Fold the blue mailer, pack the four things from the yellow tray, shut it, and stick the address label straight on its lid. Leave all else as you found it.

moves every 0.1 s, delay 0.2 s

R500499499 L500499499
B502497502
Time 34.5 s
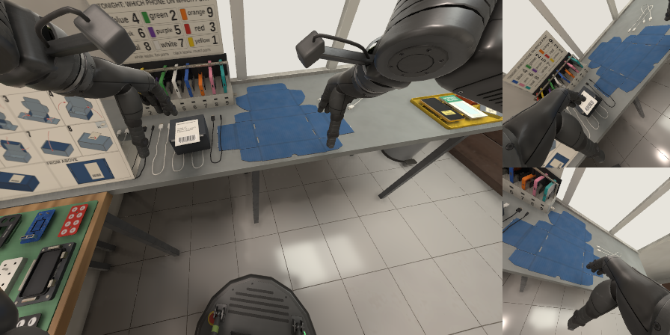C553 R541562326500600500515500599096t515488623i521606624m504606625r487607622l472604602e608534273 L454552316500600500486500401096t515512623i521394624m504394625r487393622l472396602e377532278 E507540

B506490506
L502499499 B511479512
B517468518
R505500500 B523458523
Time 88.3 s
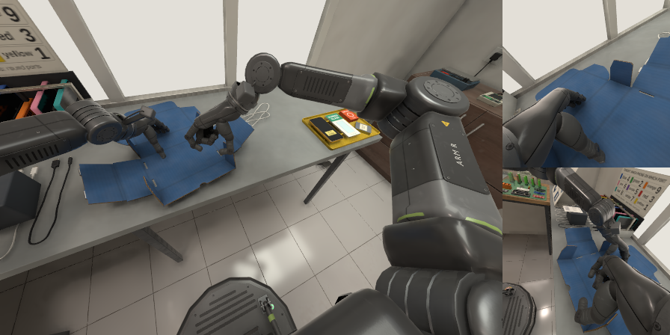C552 R482582324494593464403502523027t516518607i517575608m506544574r490540566l478540559e583539320 L436607359530595512518507402096t515513623i521394624m504394625r487393621l472396602e391546260 E476540

R497496490494513500500 Lt497487503
R499498496497506500500
hold
hold
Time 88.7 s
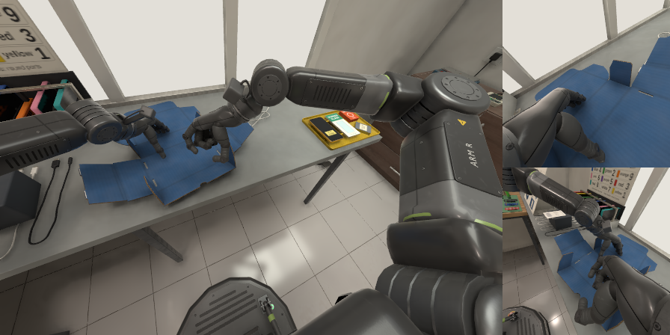C552 R479580318483589457411505546027t516518607i517575608m506544574r490540566l478540559e587536318 L436607359530595512518507402096t515512623i521394624m504394625r487393621l472396602e391546260 E476540

hold
Lt496487503
hold
R499500499
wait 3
Ri500501501
Rt501497507i500506509m499500510
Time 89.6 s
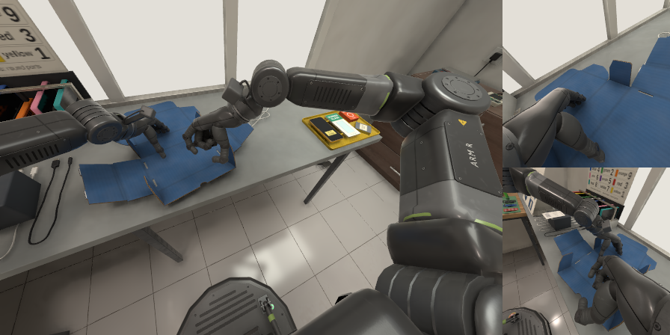C552 R479580318483588457411505546027t516518607i517575608m506544574r490540566l478540559e587536317 L436607359530595512518507402096t515512623i521394624m504394625r487393621l472396602e391546260 E476540

Rt502487515i502517516m498511532
Rt501477516i506525514m499540547
Rt498474509i505520507m500553539
Rt500482502i505509502m502549519
Rt498492499i503504500m502529503
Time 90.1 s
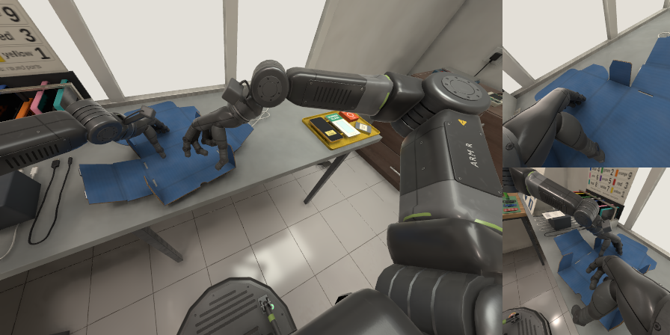C552 R479580318483588457411505546066t517501623i520598625m504565616r490540566l478540559e587536317 L436607359530595512518507402096t515512623i521394624m504394625r487393621l472396602e391546260 E476540

Ri502502499m501513499
hold
Rm500502500 Lt496488503
Rt500499500
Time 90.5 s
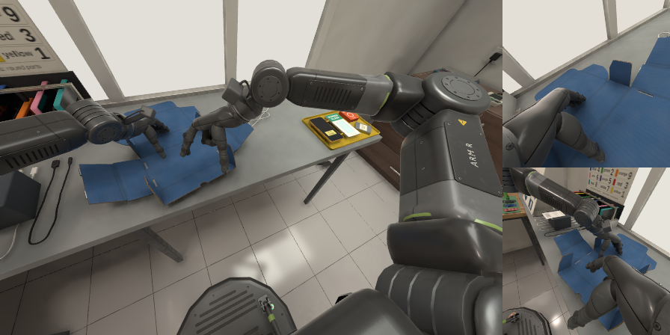C552 R479580318483588457411505546096t515488623i524603625m506605625r490540566l478540559e587536317 L436607359530595512518507402096t515512623i521394624m504394625r487393621l472396602e391546260 E476540

hold
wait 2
Ri499505498m500493500
Ri496505498m498470495
Ri494504498m499446475
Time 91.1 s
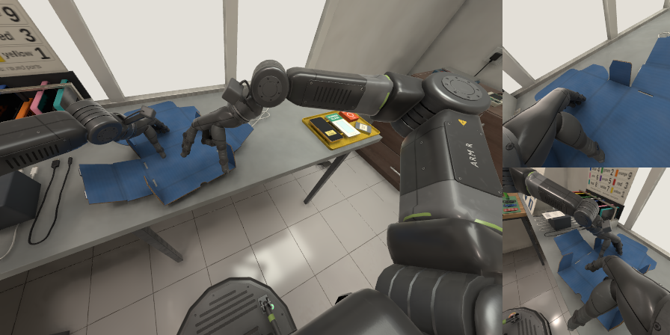C552 R479580318483588457411505546096t515487623i523601626m506606625r490540566l478540559e587536317 L436607359530595512518507402096t515512623i521394624m504394625r487393621l472396602e391546260 E476540

Ri494504498m500448459
Ri497503499m500469458
Ri498504498m501490473 Lt496489502
Ri498503499
